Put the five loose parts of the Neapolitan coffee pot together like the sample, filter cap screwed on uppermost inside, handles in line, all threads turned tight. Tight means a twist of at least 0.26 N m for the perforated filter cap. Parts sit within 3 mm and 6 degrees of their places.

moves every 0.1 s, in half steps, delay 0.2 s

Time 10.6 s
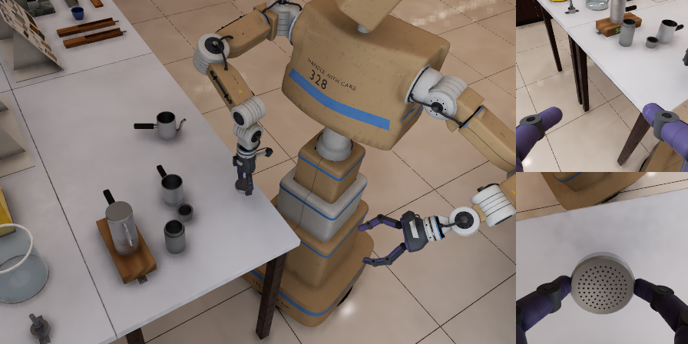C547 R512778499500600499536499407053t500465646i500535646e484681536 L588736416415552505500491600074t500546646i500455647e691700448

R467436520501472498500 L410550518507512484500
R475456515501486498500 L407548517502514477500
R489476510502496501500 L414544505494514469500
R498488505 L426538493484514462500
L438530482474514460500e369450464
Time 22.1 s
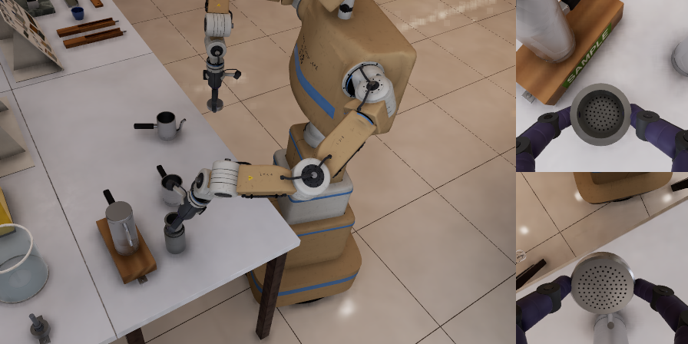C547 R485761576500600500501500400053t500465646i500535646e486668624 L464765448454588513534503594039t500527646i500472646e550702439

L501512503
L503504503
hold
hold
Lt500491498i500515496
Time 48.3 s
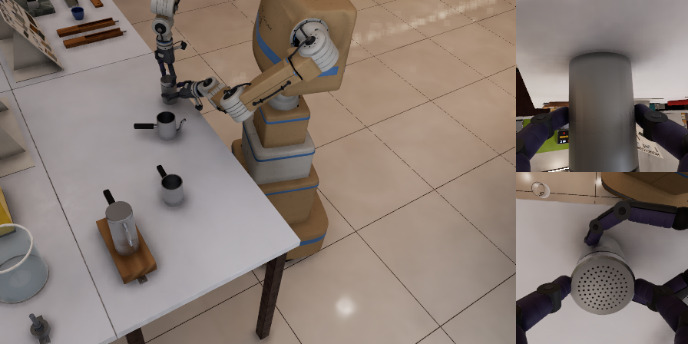C547 R436771620500600500546500411053t500466646i500535646e454678665 L438784619425547547446500416052t500535645i500466646e506727536

R502498501500608500500i500473493
R503496499500608500500e502498496
R503498499500610500500e501498494
R503498499500610500500e503504499
R503496499500612500500
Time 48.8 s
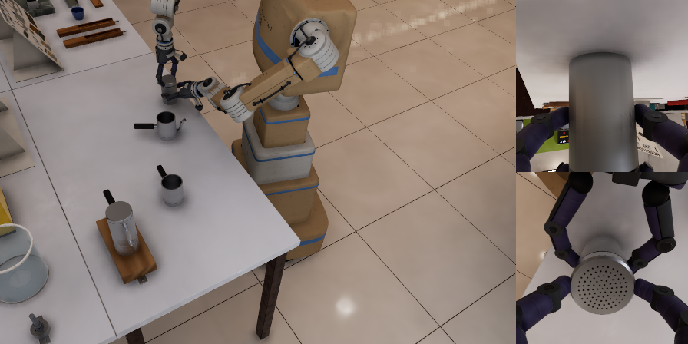C547 R436771620500600500447500415053t500465646i500535646e454678665 L438784619425547547446500416052t500535645i500466646e506727536

R502498501500604500500
R503498499500586500500
R503496499500560500500e501506498
R503498499500532500500
hold
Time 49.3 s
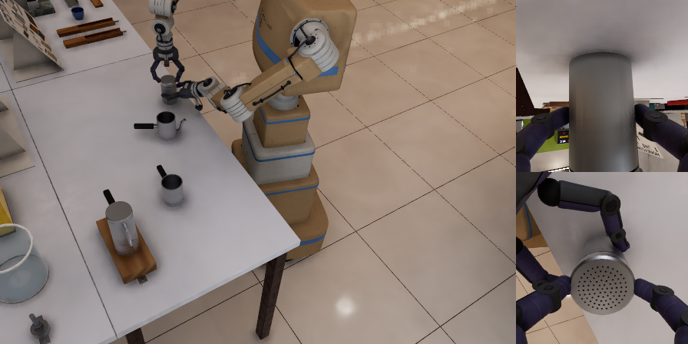C547 R437771620501600500400501491053t500465646i500535646e454682666 L438784619425547547446500416052t500535645i500466646e507727536

R502496501499502502500
hold
R502498501500500500500
hold
hold
R503496499500498500500t500514497i500480495
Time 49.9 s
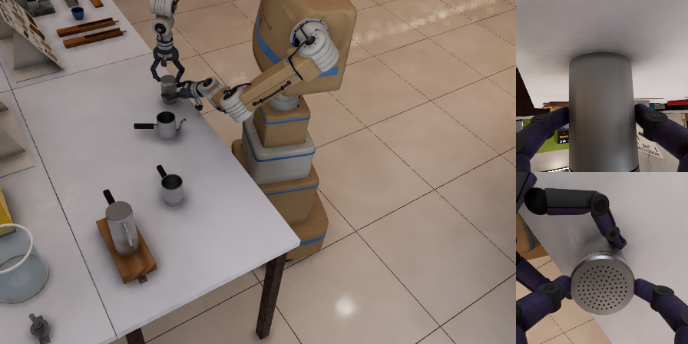C547 R437771620500600500400500500053t500465646i500535646e454682666 L438784619425547547446500416052t500535645i500466646e506727536

R503496499500494500500t500505499i500493499
R502498501500492500500t500499500i500501500
R502498501500488500500t500497500i500503500
R503496499500476500500t500495500i500505500
R503496499500458500500t500492500i500508500
R502498501500436500500i500506500
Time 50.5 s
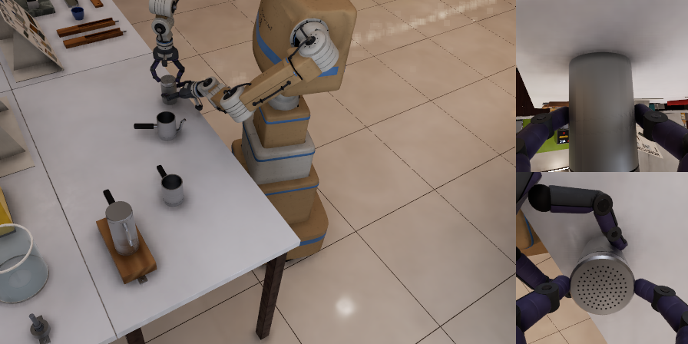C547 R436771620500600500400500494057t500463646i500537646e454682666 L438784619425547547446500416052t500535645i500466646e506727536

R502498501500416500500t500497500i500503500
R504496500500408500500e502478490
R504496500499406502500
R503498499499408502500
R502498501500410500500
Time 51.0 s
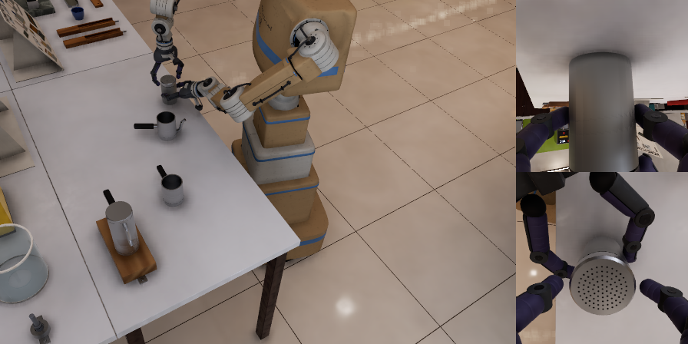C547 R436771620501600500424500435070t500456646i500543646e454678665 L438784619425547547446500416052t500535645i500466646e506727536

R504496502500426500500
R502496501500448500500
R502498501500472500500
R503498499
hold
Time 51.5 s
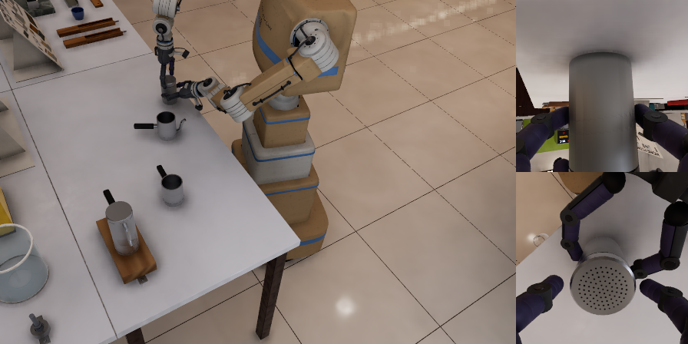C547 R437771620500600500483500401070t500456646i500543646e454675664 L438784619425547547446500416052t500535645i500466646e507727536

hold
R502496501500504500500t500506500i500494500
R502498501500506500500t500503500i500496500
R503498499500508500500t500512499i500483498
R503498499502510501500t500505500i500495500
